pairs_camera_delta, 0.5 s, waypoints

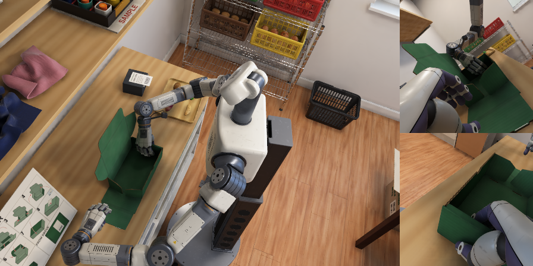R -232 90 1780, 17 62 76, -14 78 -61, 2, tips 19 41 122, 21 59 126, 3 57 124, -12 55 121, -28 58 108. L -384 342 1481, 8 6 99, -37 93 -2, 34, tips 15 -22 125, 21 -71 125, 4 -71 126, -12 -72 122, -28 -74 110. Base. Camera 2366, 15 -59 -79

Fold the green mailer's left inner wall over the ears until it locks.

R: position x=+1 y=+4 z=+9 rotation rx=+0.7 ry=+0.5 rz=-0.2 grip=-2 thumb thumb_x=+2 thumb_y=+35 thumb_z=-21 index index_x=-1 index_y=-24 index_z=-11 middle middle_x=+1 middle_y=-10 middle_z=-5 ring ring_x=+0 ring_y=-4 ring_z=-1 little little_x=+0 little_y=+0 little_z=+0 | L: position x=+4 y=+2 z=+3 rotation rx=+0.1 ry=-0.1 rz=-0.3 thumb thumb_x=+0 thumb_y=+1 thumb_z=+0 index index_x=+0 index_y=+0 index_z=+1 middle middle_x=+0 middle_y=+0 middle_z=+0 ring ring_x=+0 ring_y=+0 ring_z=+0 little little_x=+0 little_y=+0 little_z=+0 | base forward=+0 left=+0 turn_left=+0.0
